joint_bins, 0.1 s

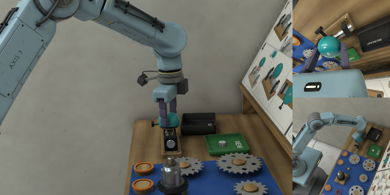R joints -55 41 -18 82 -6 70 38, 478 406 82, 0 -1 -100, 39 92 -1, 56. Torso joints 437. Camera 440 -597 440, -3 96 -29, 100 0 -8

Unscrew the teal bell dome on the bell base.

131 126 135 131 124 127 88 165 128
